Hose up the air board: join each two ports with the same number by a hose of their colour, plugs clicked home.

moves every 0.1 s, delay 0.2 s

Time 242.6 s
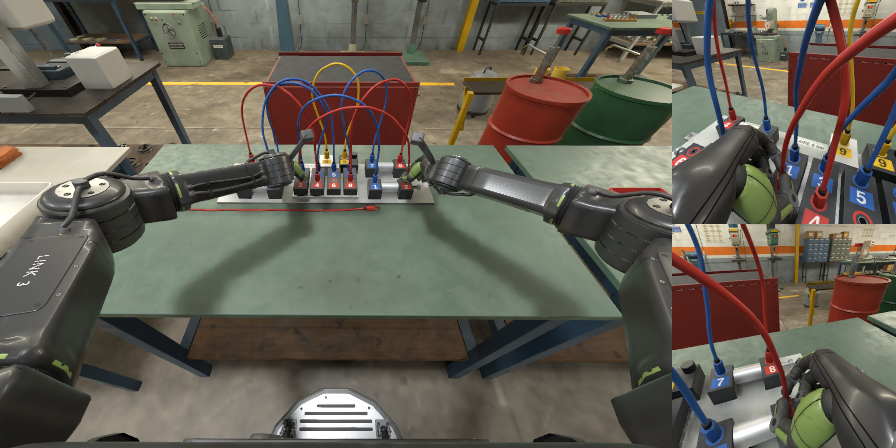C549 R551615401453578541558492581000t520538604i520557606m507543569r490540561l479540555e602563300 L476616402543579543564507423000t520463604i519443606m507456569r490460561l479460555e419563310 E500549

Rm500500497r500501497l500501498
Lm500500497r500499498l500500498
L500520500
R500515500m500501498r500501499l500501499 L499515500m500499498r499499499l500499499
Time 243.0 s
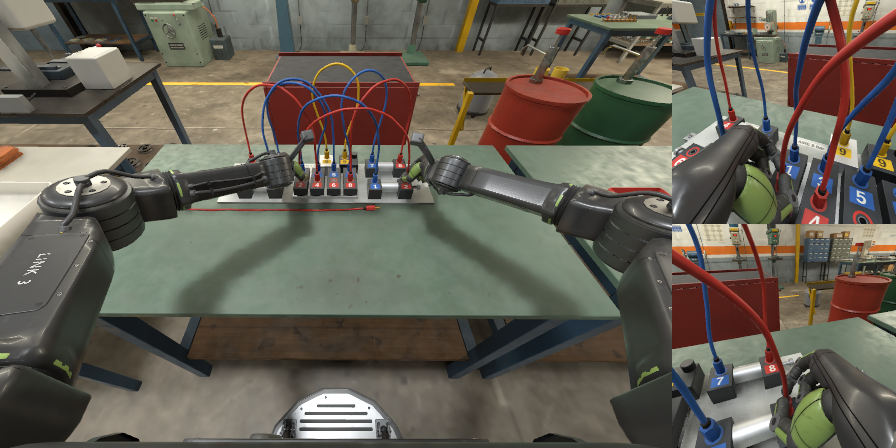C549 R551615401453578541557492582000t520538603i520557606m507543565r490541558l479540553e602563301 L476616402543579543563508423000t520463603i519442606m507456565r490459558l479460553e419562311 E500549

R501509500498501500500 L499509500498500499500t499491497
R501503500t498505499i500494498m500500501r500500501l500500501 L499503500t499495499i501506498m500500501r500500501l500500501
R501497500500500501500t498497501i499501500m500500506l500500503 L498498500t498503501i500498500m500500506r501502503l501502503
R504494498t497491503i498509501m499501508r500499506l501498506 L495494497500499499500t498509503i499491501r500501506l500501504
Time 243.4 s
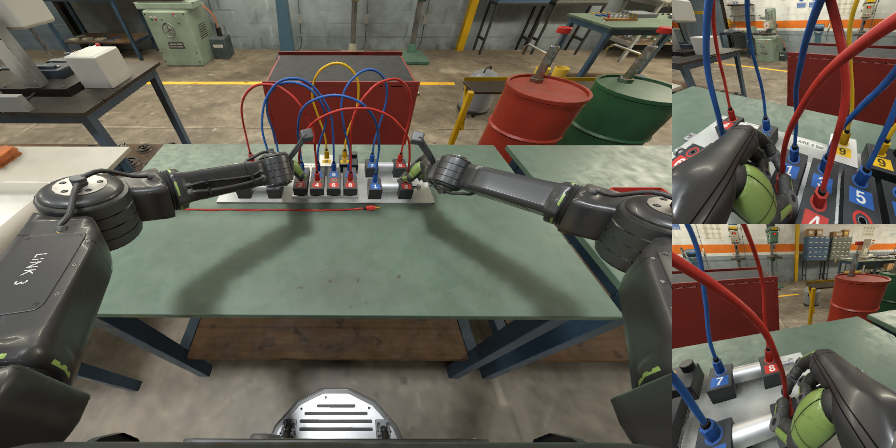C549 R551615399453579540558493581000t520537604i520556606m507544564r490541557l478541552e603562299 L476616401543580542563506423000t520463604i519443606m507455564r490459557l478459552e418562309 E500549

R508490494t498490503i498511501m500500506l500499504 L492490493t498510504i499490502m500500505
R512484487t498491503m500500502 L488484487501500500500t499509503m499500505r500500503l500500502
R514479482t499497500i499503501m500500502r500500502l500500502 L485479481t499503500m499501505r500500502l500500502
R518476477t500500499m500499503r500500502 L482476475r500500502e475486488
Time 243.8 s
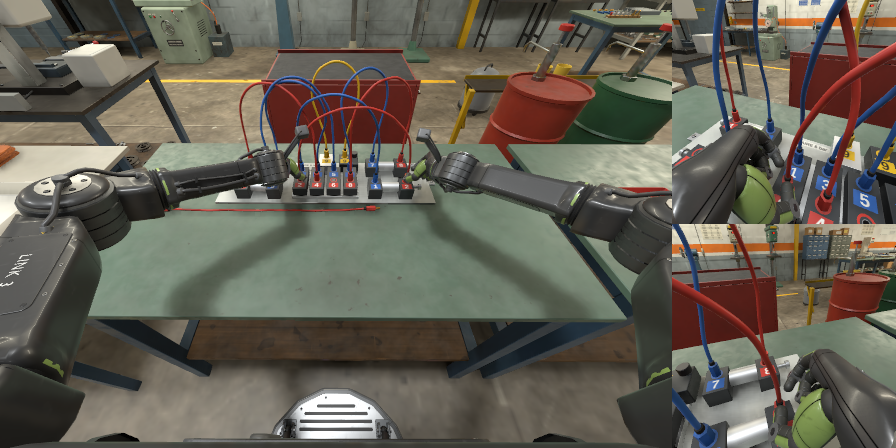C549 R555610395452578540558494581014t517526608i517567607m506544572r490540563l478540557e607560294 L472611396543580542564506423014t517474608i518433608m506456572r490460563l478461556e412560306 E500549

R520474472t499495499i499506500 L480475470m500500501r500500502l501500502e471485484
R521476466t498486505i498516508m500500501r500500502 L480476465t500499499r500500502l501500502e468485480
R519481461499499499500t498483513i498521516l501499501e525490469 L480482460e469489478
R512489464498498496500t499483515i499515513e518490476 L481491463497502504500
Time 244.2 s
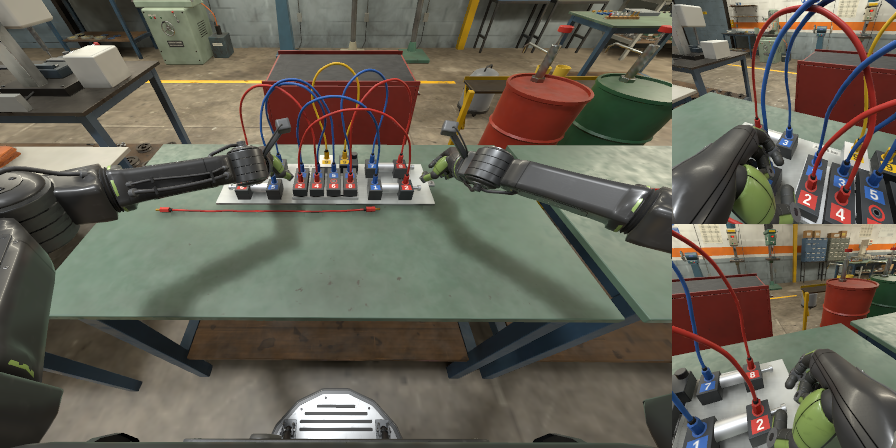C549 R563601385452578540558493581023t516521608i516574611m506543574r490540565l478540559e618555284 L465602385543579543564506423014t517473607i518433608m506456574r490460565l479461559e399554299 E500549

R505500471497496492500 L482501470495504508500
R500506483495494488500 L481507481494506511500
R497505493494493485500 L481508491493507514500
R495505497493493485500 L481506496493507515500
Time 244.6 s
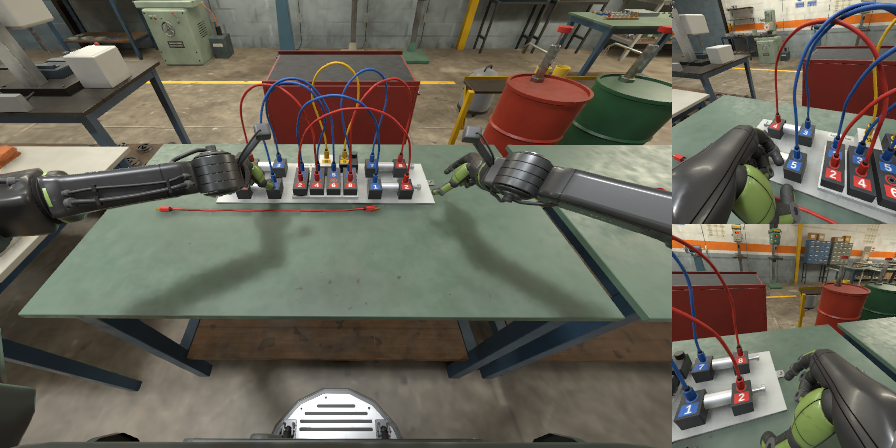C549 R567600373460585535553490584048t515504623i515590624m506544574r491540566l479539560e623552277 L456601372537586536559509420013t517473606i518433608m506456574r490460566l479461559e390550292 E500549

R496505497493493485500 L481506497492507515500
R496504496494493485500 L481506496492507515500
R496504496494493485500 L482506496493507515500
R496504497494493485500 L482506496493507514500e502492501
